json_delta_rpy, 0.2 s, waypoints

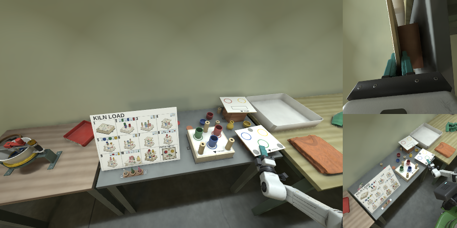R 757 -469 823, 83 -56 0, 0 0 -100, 15. Base. Camera 522 169 1481, 71 -23 -67, -31 -95 0

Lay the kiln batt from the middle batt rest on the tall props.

{"arm": {"position": {"x": 0.0, "y": 0.0, "z": -0.1}, "rotation": {"roll": 0.0, "pitch": 0.0, "yaw": -0.1}, "grip": 0.00}}
